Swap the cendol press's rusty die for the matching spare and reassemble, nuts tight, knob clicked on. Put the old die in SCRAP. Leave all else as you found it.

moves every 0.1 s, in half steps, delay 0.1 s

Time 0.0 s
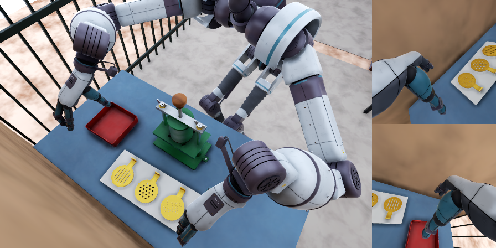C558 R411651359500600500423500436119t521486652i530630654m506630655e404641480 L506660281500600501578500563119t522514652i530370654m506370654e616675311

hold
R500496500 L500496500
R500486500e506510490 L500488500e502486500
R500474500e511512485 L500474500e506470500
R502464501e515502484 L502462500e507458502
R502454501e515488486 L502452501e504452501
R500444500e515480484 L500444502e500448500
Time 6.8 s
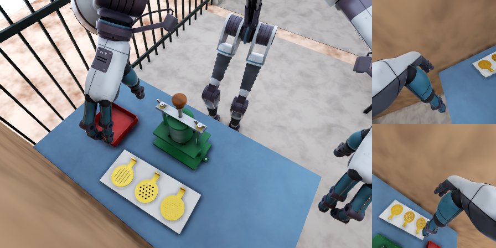C558 R459602326500600499454499411116t522490653i530625655m506627654e419607436 L573611292499600500548501588116t522511653i530375655m506374654e665622364

R501540535493498498500m500499500 L407528548498508507500m500501500
R503550538491498498500 L403532549498510507500
R504554540491496498500 L403532547498510507500
R504554542491496498500 L401530550498510507500
R502552543491496498500 L403530549498510507500
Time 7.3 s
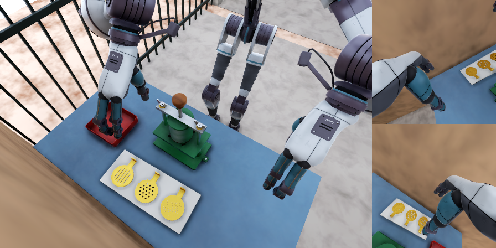C558 R460614335501600492457493410113t522492653i530625655m506625654e415617448 L548618304493600498555506583112t522508653i530376655m506375654e654631362

R503554545489498499500 L403530549496510507500
R505554544489498499500 L404532547496510509500
R504552542491496498500 L403532549498510509500
R503546536493496498500e486524561 L405532549498508507500
R503540530494498500500e488518552 L403530549498508507500
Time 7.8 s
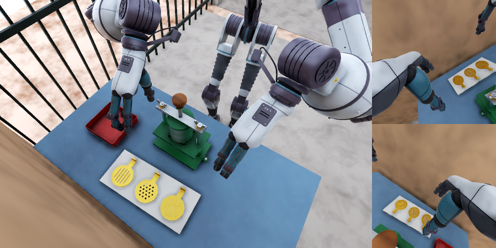C558 R461627346502598483459485410113t522492653i530625655m506625654e411628465 L523626317486599496561512578112t522508653i530376655m506375654e639641362

R502532524494498500500 L403530547498510507500
R502524518 L406530546498510507500
R503516514498498499500 L414528544496508507500
R502512508 L431524536498506507500
R499508504 L449518525499506504500
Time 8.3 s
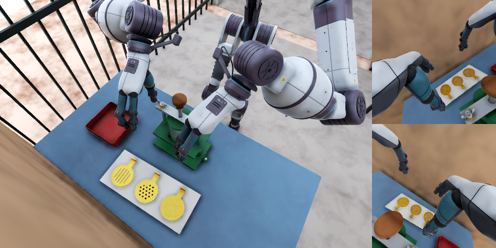C558 R462635351503598479460482410113t522492653i530625655m506625654e409632475 L499633329481598495566517573112t522508653i530376655m506375654e622649363

R500504502 L468510514
R500502502 L484506508499502502500
L493502504
R500500502
hold
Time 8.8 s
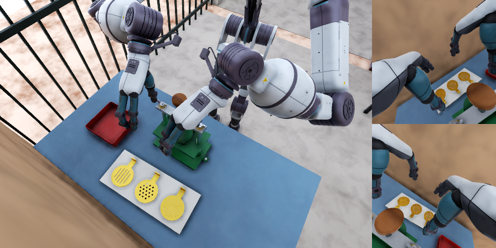C558 R462636352504598478460481410113t522492653i530625655m506625654e409632476 L491636333478597495568519571112t522508653i530376655m506375654e617652364

hold
hold
R502522501498500500500 L498518507
R504542501 L495536512500502500500
R506556500 L498552509
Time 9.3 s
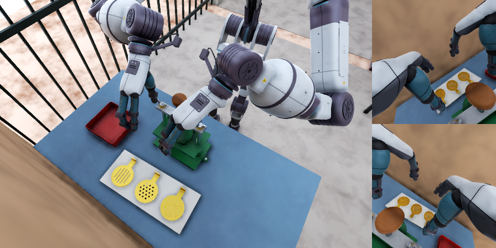C558 R462639352503597478461481410113t522492653i530625655m506625654e409633477 L491638334478597495568519571112t522508653i530376655m506375654e617652365

R510548498 L504550501
R518542498 L518542498
R527532500 L527532500e540506513
R535516508e509510494 L536516505
R538508519 L537510517
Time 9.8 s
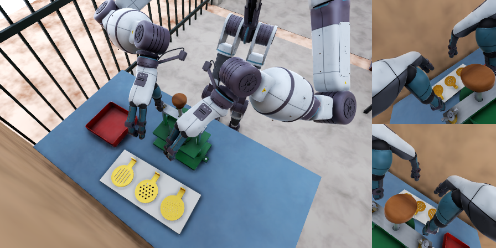C558 R465649352504597478461481410113t522492653i530625655m506625654e412639479 L493648334478597495568519570112t522508653i530376655m506375654e623657369

R532502535 L532502535
R520502547 L518500549
R496500550 L495500553t500504500
R472498544t500496500 L472498544
R451500525t498496499 L451500525t502504500
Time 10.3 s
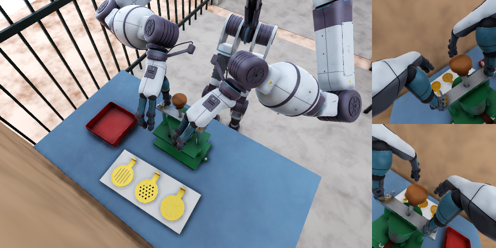C558 R471649361503597477460480410110t523494654i530625655m506625654e412640483 L498649343478597495568520570111t519508653i530376655m506375654e629658373

R442500500t497497499e479476532 L442500500t504501500
R451500471t496499500e488482503 L451500471
R471500452t496501500e500492475 L472500453t504496501
R500500444t497503501e513506453 L503500446t501495501
R527500452500500500500t498505501e519514446 L529500451
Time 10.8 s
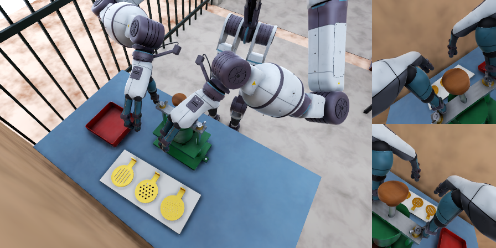C558 R461649358504597478460481410117t520487652i530625655m506625654e409636488 L488649340478598495569519570115t524511653i530376655m506375654e619659371

R547498474t501505502e521516453 L548500471t497496501
R553498499t503505502 L555498499
R546496526t504503501 L546498526t495500500
R530500546t506500500 L530498546
R503500553 L501500553t497505499
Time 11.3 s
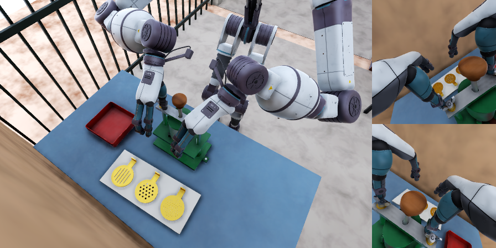C558 R471649356504597478461481410108t519496654i530625655m506625654e413640479 L499649338478597495568519571107t522503654i530376655m506375654e628657371

R478500551t503495499 L477498549t499506499
R454498530t501494498 L454500530t502505499
R444500506t497494498 L444500508t504503499
R451500475t495496497e487480507 L449500476t505500500
R466502455t494499499e496488483 L466502455t505498501
